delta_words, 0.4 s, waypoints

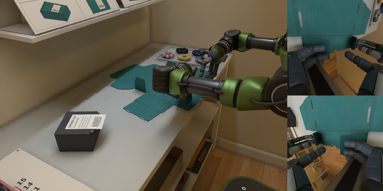R 238 447 878, -51 77 -38, 52 63 58, 41, tips 0 -31 130, 12 28 131, -12 26 130. L 162 447 795, 33 77 54, 53 -63 57, 40, tips 0 31 129, 12 -30 131, -12 -23 130. Base. Camera 1289, -2 51 86, 100 4 0

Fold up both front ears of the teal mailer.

R left 17 down 33 near 19 tipnear 1 tipleft 1 open 1t500500500i500501500m500503501 L right 17 down 33 away 19 tipaway 1 tipright 1 open 4t500501500i500500500m500491502 B500500500
